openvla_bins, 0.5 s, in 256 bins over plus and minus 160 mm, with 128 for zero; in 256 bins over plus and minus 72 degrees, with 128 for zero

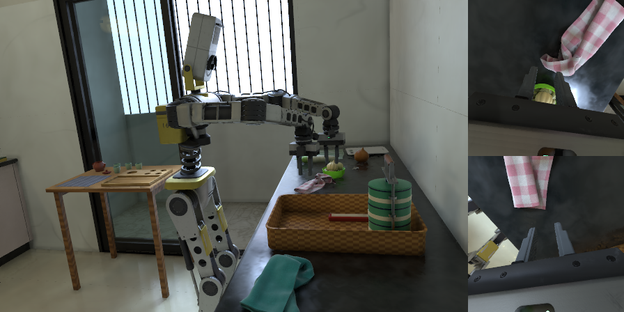R 288 66 1467, 9 97 21, 86 4 -52, 30. L 424 21 1577, 9 97 21, -90 -1 43, 30. Base. Camera 495, -9 -97 -21

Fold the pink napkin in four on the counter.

135 148 155 128 130 128 61 128 128 128 128 128 128 71 128 128 128
